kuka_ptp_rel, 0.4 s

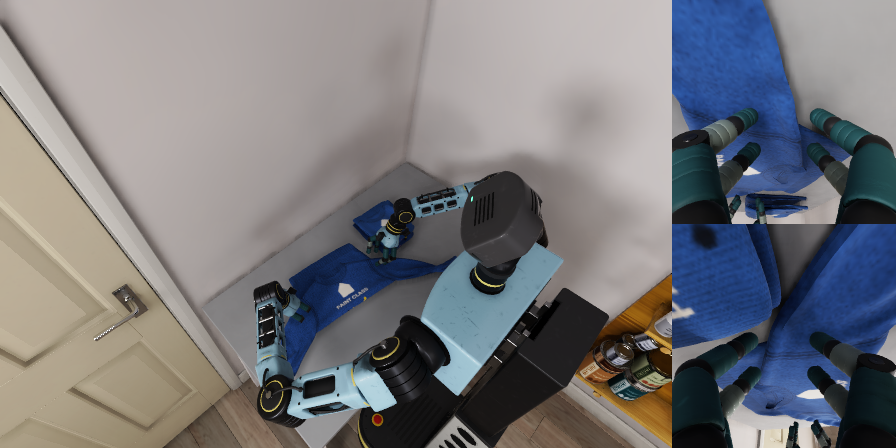R joints 55 56 -83 104 76 -52 -118, 448 -158 36, 12 38 -92, -96 29 0, 45, tips 18 -31 131, 19 31 131, -19 31 131, -19 -31 131. L joints 41 46 -58 87 78 -68 -143, 495 187 36, 5 -39 -92, 99 14 0, 45, tips 18 31 131, 19 -31 131, -19 -31 131, -19 31 131. Torso joints 750. Base. Camera -25 480 1146, 48 -44 -76, -69 -72 -2

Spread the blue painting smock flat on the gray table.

R: PTP_REL {A1 -0.14, A2 -0.14, A3 -0.05, A4 -0.19, A5 -0.11, A6 0.15, A7 -0.03}
R: GRIP(45.4)
L: PTP_REL {A1 -0.06, A2 -0.15, A3 -0.02, A4 -0.32, A5 -0.03, A6 0.12, A7 -0.21}
L: GRIP(45.6)
